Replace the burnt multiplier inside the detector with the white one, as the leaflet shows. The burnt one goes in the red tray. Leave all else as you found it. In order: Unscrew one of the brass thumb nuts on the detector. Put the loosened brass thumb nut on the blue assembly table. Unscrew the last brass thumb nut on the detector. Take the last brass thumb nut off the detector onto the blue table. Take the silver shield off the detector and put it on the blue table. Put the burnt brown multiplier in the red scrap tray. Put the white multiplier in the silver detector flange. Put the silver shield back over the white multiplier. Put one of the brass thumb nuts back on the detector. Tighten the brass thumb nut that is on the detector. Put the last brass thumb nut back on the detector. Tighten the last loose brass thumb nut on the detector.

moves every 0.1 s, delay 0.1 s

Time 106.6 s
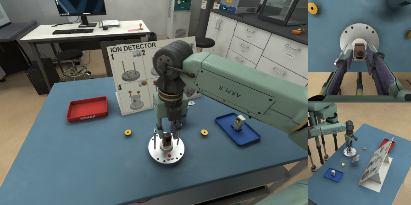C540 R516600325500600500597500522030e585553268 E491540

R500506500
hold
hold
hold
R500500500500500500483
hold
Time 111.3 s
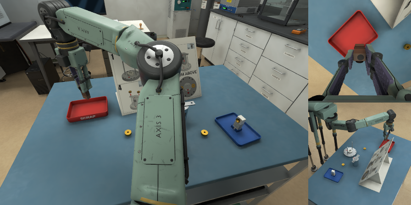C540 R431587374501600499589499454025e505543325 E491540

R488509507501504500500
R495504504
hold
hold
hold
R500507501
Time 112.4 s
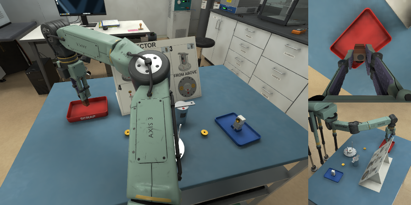C540 R428603376501600500588499452025e504551328 E491540

R501514500
R501509500
R500505500
hold
hold
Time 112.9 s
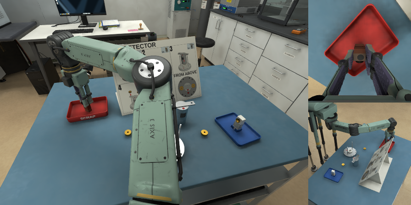C540 R429607376500600500588500452025e505552328 E491540

R499500500500500501515
hold
hold
hold
hold
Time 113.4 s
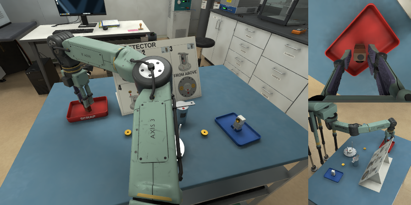C540 R428607376500600500588500452040e505553328 E491540

hold
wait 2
R500492500
R501482500
R502467499500502500500
R505457498500504499500
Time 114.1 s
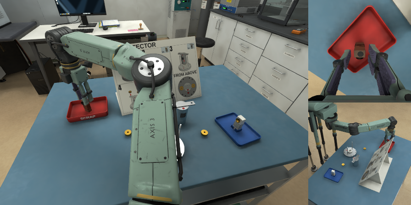C540 R429600376500600500587500451040e504549327 E491540

R514454496500505500500
R527459493500506500500
R540473489500506500500e536486491
R547485486500506499500e546498493
R550495485499506500500e550503492
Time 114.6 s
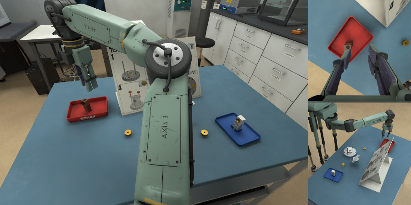C540 R445582371500600501582501442040e518541322 E491540

R552499486499507500500e550501486
R552500485499507500500
R551501485499506499500
R552501485499506499500
R554500485499507500500
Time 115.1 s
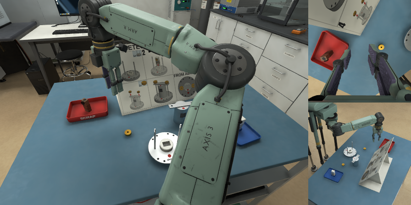C540 R472581363500600501574501433040e544540312 E491540

R553500487499507500500
R552501489499506500500
R553501490499506499500
R553501491499506499500e531507473
R553500493499506500500
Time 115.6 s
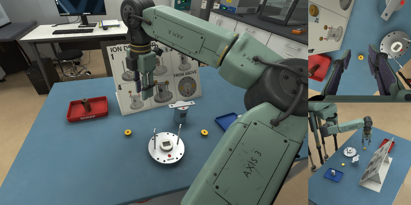C540 R501581357500600501566500424040e564542296 E491540

R554501494499506500500
R554500495500507499500
R553500495500507499500
R553500495500506500500e517502472
R555500495499506500500e514500473
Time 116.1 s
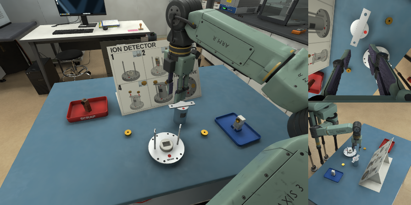C540 R530581354499600500556501417040e576545281 E491540

R554500495499506499500
R552500496500506499500
R554500495500507499500
R555500495500507500500
R553501495500506500500
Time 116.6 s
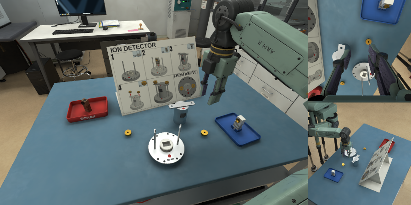C540 R559581352499600500546500411040e582547269 E491540

R553501495500506499500
R552502496500506499500
R551506496500506499500
R539516496500506499500
R526523497500505499500
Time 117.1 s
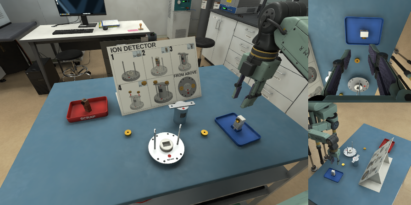C540 R585585349499600500535500406040e585551263 E491540

R512520499
R504514500
R500507501
hold
hold
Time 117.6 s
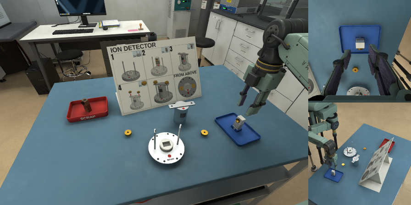C540 R589591349500600500534500406040e587554262 E491540

hold
R501506499
R502512499
R503521500500499500500
R503525500
R502525500
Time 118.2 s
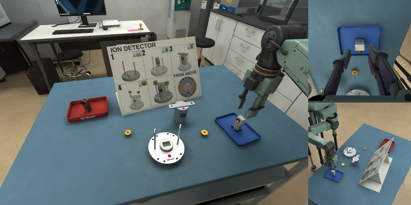C540 R589598349500600500534500406040e588557261 E491540

R500522500
R500517500
R500511500
hold
hold
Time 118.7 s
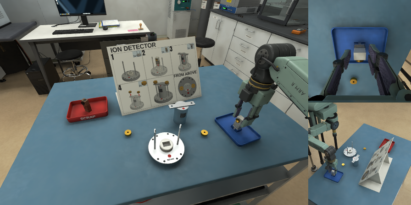C540 R590607349500600500535500406040e589561260 E491540

R500500500
hold
R500500500500499500474
hold
hold
hold
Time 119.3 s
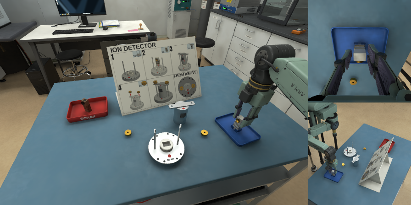C540 R590607349500600500535500406029e589561260 E491540

hold
hold
hold
hold
R500496500e500501500
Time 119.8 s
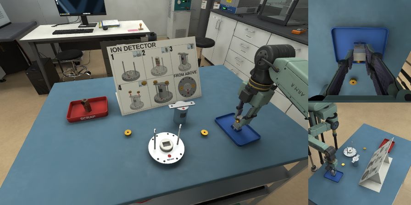C540 R590607349500600500535500406025e589561260 E491540

R500491500e500501501
R500486500e499497501
R500482500e497490502
R500477500
R500475500
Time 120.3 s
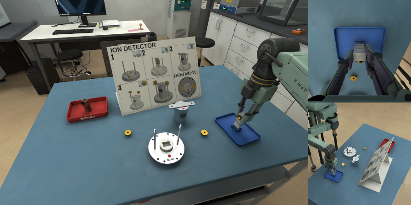C540 R590600349500600500535500406025e588558261 E491540

R500479500
R500487500
R500494501
hold
hold
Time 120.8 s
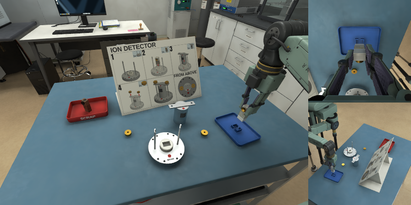C540 R590593349500600500535500406025e587555262 E491540

hold
R500492499500497500500
R499482499500492500500
R493469498500486500500
R485460496500480500500
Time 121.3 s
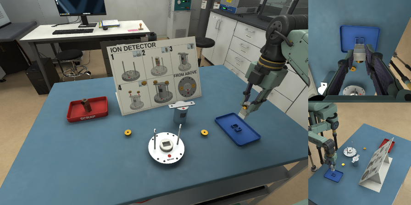C540 R588583348500600500549500413025e586552263 E491540

R472462491500477500500
R462472487500476500500
R455482485500476500500
R452490484499476501500
R449494483499476501500
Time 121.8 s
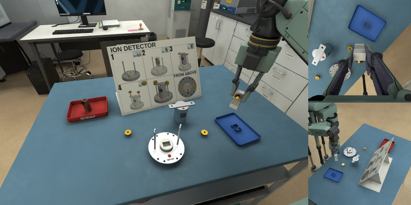C540 R568572342501600501580500439025e584546260 E491540

R449495483499476501500e499496498
R449495483499476501500e498496501
R448495483499475501500
R449496484499476501500
R449496484499476501500
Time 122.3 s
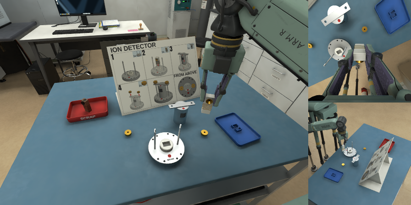C540 R538569332501600500599499485025e583544262 E491540

R450496484500476501500
R450498484500477501500
R459505487499480501500
R469511490499484501500e496499510
R483514494499491501500e499499502
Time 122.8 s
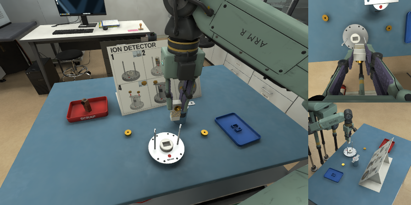C540 R518570325501600500598499520025e580543269 E491540

R494512498
R499507500500500501500
R500503501
hold
R500500500
hold
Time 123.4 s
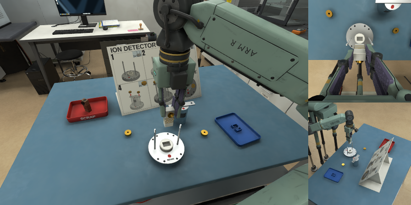C540 R516574325500600500598500522025e580544269 E491540

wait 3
R500508500
R500519500
R501533501
R501543500
R500541500
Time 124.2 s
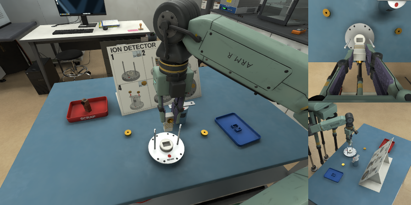C540 R516584325500600500598500522025e583550269 E491540

R500533500
R500521500
R500513499
hold
R500501500
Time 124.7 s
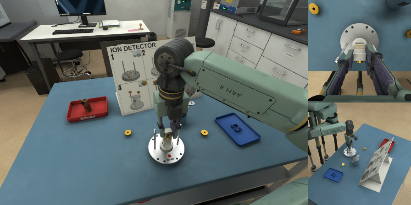C540 R516598325500600500598500522025e585555269 E491540

hold
hold
R500502500
R500504501
R500504501
R500503500
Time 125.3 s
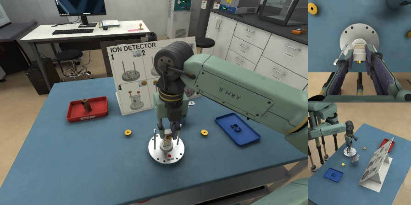C540 R516599325500600500598500522025e585555269 E491540

hold
hold
R500500500
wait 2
R500503500
R500506500
R500508500
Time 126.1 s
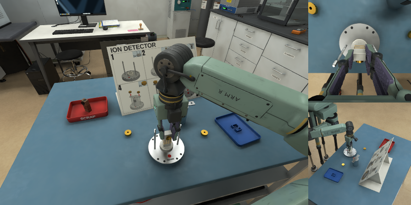C540 R516601325500600500598500522025e585556269 E491540

R500507500
R500504500
hold
hold
R500502500500500500514
R500502500500500500506
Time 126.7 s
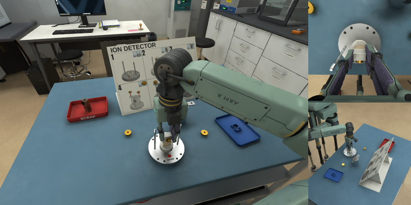C540 R516602325500600500598500522025e586557269 E491540

hold
hold
R500496500
R500491500
R500484500
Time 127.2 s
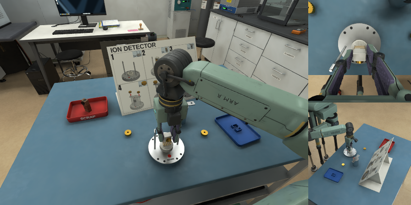C540 R516602325500600500598500522031e585556269 E491540

R500477500
R500472500
R500471500
R500476500
R500483500
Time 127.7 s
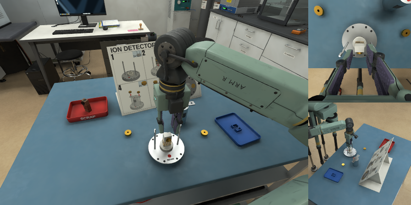C540 R516587325500600500598500522031e583550269 E491540

R500492500
R500497500
hold
hold
R502495506500508500540
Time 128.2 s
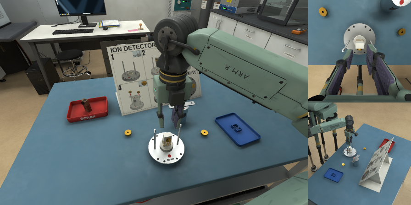C540 R516585325500600500598500522031e583549269 E491540

R506491513500519500540
R512491525500532500540e493488504
R517494536500544500539e493494512
R520497544500551500500e493500519
R520499544501551500500e492500520
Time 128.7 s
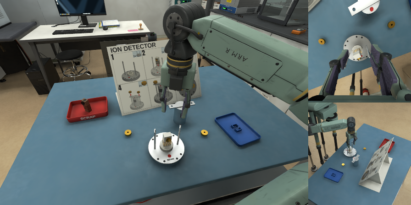C540 R523581340500600499591500459059e579545273 E491540

R521501545501553499500e489493518
R520504543501551499500
R516510536501544499500
R513515528501536499500e494503513
R507516515501521500500e502514510
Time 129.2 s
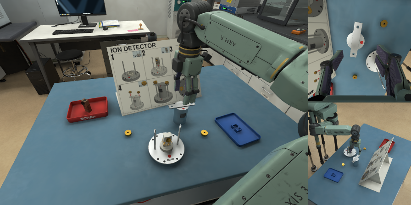C540 R533585360500600499529499404074e574542282 E491540

R502514506e505515505
R500507501e504508501
hold
hold
hold
R500506500
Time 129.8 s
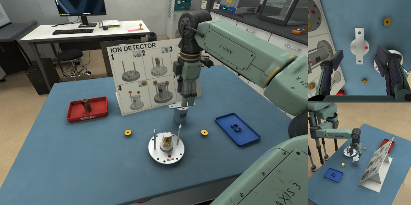C540 R533589362500600500522500402074e575546284 E491540

R499512500
R499520500
R500525500
R500526500
R500523500
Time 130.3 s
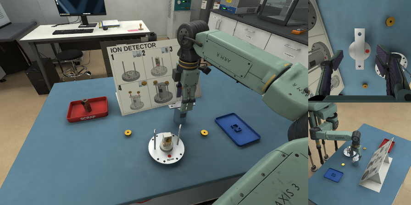C540 R533598362500600500522500402074e577551284 E491540

R500517500
R500510500
R500505500
hold
hold
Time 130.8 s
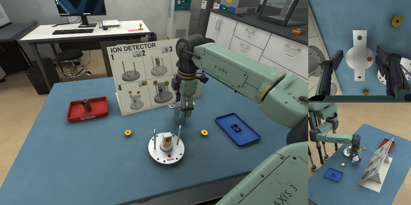C540 R533605362500600500522500402074e578553284 E491540

hold
R500500500500500500470
hold
hold
hold
hold
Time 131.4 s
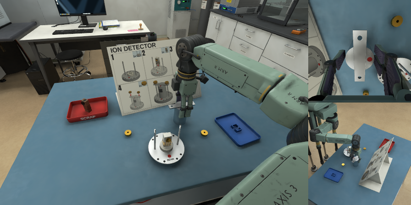C540 R533605362500600500522500402056e578553284 E491540

hold
hold
hold
hold
hold
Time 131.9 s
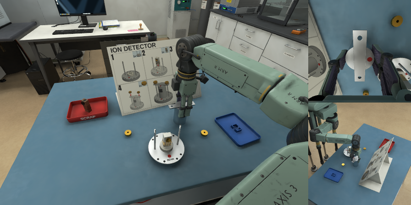C540 R533605362500600500522500402053e578553284 E491540

R500491500
R500482500
R500471500
R500465500
R499470500
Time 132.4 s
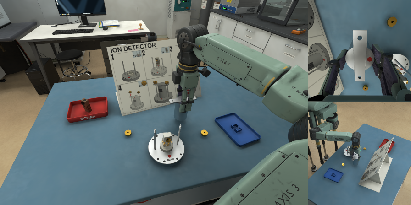C540 R533592362500600500522500403053e576548284 E491540

R500481500
R500491500
hold
hold
hold
R501491500
